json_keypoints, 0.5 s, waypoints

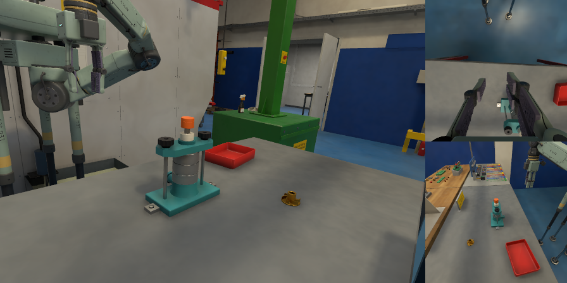R 608 -138 233, -1 0 -100, 21 98 0, 42. Base. Camera 1140 -497 273, -44 86 -27, 88 47 7
{"arm": {"points": [609.6, -137.6, 352.5, 601.7, -167.7, 232.6, 614.8, -107.5, 232.4]}, "base": [0.0, 0.0, 0.000]}

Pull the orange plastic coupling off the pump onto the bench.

{"arm": {"points": [631.6, -148.4, 356.8, 624.1, -178.3, 236.8, 639.7, -118.5, 236.9]}}
